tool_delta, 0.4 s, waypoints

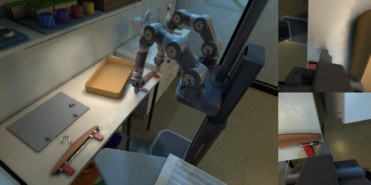R 235 829 1229, -1 100 1, 51 0 86, 0. L 47 830 922, 1 100 -1, -86 1 52, 0. Base. Camera 1678, 5 67 74, 100 -8 0

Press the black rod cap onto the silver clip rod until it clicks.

R501489513500500500501 L488500513500500500500 B500500500
